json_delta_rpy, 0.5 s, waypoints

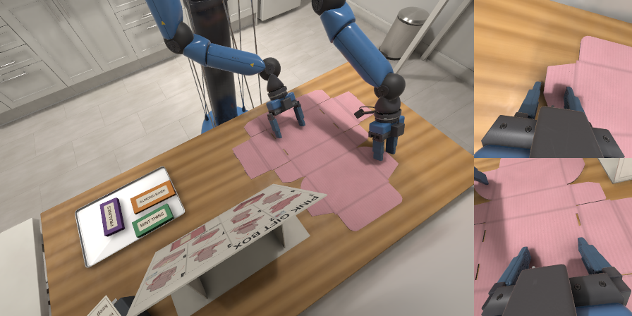R 460 31 21, 71 0 -70, 0 -100 0, 94. L 709 236 24, 55 -8 -83, -3 -100 7, 47. Base. Camera 811 -344 692, -45 19 -87, 49 87 -6

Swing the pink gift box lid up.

{"right": {"position": {"x": 0.2, "y": -0.4, "z": -15.0}, "rotation": {"roll": 0.1, "pitch": 1.8, "yaw": 0.4}}, "left": {"position": {"x": 4.0, "y": 1.4, "z": -3.5}, "rotation": {"roll": -0.1, "pitch": 0.3, "yaw": 0.9}}, "base": {"forward": 0.5, "left": -0.2, "turn_left": 0.0}}
